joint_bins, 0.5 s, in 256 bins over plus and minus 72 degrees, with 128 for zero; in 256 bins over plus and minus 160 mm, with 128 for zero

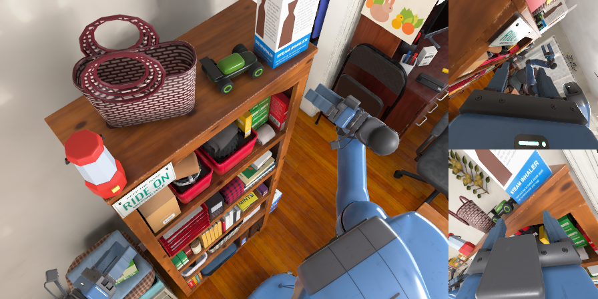R joints 49 92 133 59 -110 72, 408 -316 1818, 99 9 10, 14 -81 -57, 80. L joints 48 83 87 123 -102 -145, 438 340 1767, 25 -96 -11, -68 -25 69, 57. Torso joints 830. Camera 115 292 2627, 36 -32 -87, -68 -73 -2

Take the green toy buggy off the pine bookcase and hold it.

99 142 106 119 124 88 217 122 143 115 140 134 118 155 128
